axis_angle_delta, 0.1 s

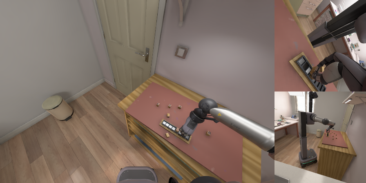R 329 -264 936, 25 4 -97, -79 58 -18, 8, tips 12 24 104, 13 53 105, 5 38 54, -8 35 49. Base. Head 0 48. Camera 129 -3 1489, 67 0 -74, 0 -100 0

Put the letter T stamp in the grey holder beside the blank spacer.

position: 0.0 0.0 0.1; rotation: 0.02 1.00 0.02 0.5; gripper: 0.0; thumb: 0.1 0.6 -0.2; index: 0.1 -0.6 -0.2; middle: 0.0 0.0 0.0; ring: 0.0 0.0 0.0
base: 0.0 0.0 0.0
